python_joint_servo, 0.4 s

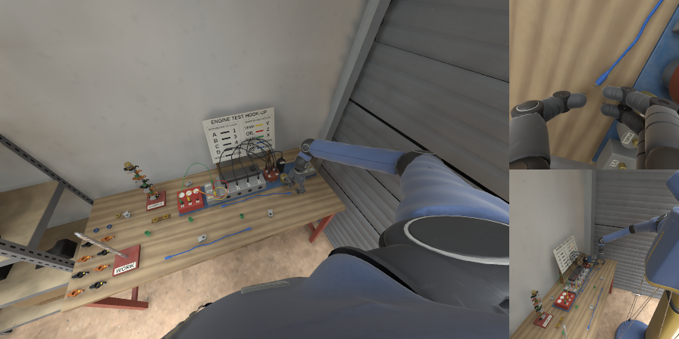R joints 44 58 -70 88 -69 -23 94, 662 -494 65, 1 0 -100, 95 30 1, 22, tips 0 -23 159, 15 22 160, -15 22 161. Torso joints 926. Base. Camera 130 -35 1011, 62 -21 -75, -33 -94 0
arm.servo_j([0.775, 1.007, -1.214, 1.540, -1.197, -0.393, 1.648])
arm.gripper.move(0.022)
arm.move_thumb(0.000, -0.023, 0.159)
arm.move_index(0.015, 0.022, 0.160)
arm.move_middle(-0.015, 0.022, 0.161)
torso.move(0.926)
base.move(0.000, 0.000, 0.000)

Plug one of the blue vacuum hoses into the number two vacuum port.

arm.servo_j([0.722, 0.986, -1.134, 1.522, -1.224, -0.423, 2.174])
arm.gripper.move(0.023)
arm.move_index(0.015, 0.022, 0.161)
arm.move_middle(-0.015, 0.022, 0.160)
